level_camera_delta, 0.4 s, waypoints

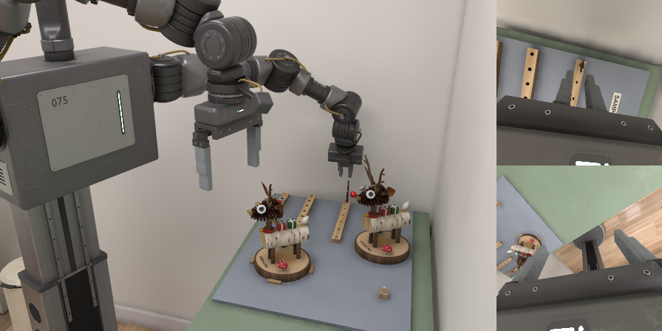R -35 308 724, 0 100 0, -63 0 -78, 110. L 326 656 1500, 13 91 40, 95 0 -31, 20. Base. Camera 1662, -1 38 92, 100 2 0

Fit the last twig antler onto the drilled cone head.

R501500499 L518569529500500499500 B500500500
